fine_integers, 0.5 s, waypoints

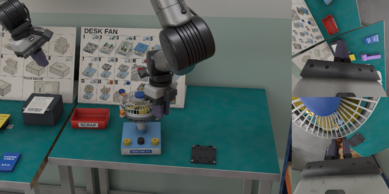R 178 -214 151, 0 0 -100, 99 14 0, 14. L -90 32 313, 36 -12 -92, -92 -21 -33, 0. Base. Camera -536 -1152 873, 50 71 -49, 81 -59 -3
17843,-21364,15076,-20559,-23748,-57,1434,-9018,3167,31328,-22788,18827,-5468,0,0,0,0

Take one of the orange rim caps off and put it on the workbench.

17824,-21316,16232,-20445,-23862,-73,6,-9012,3169,31324,-22788,18827,-5466,0,1,-5,4
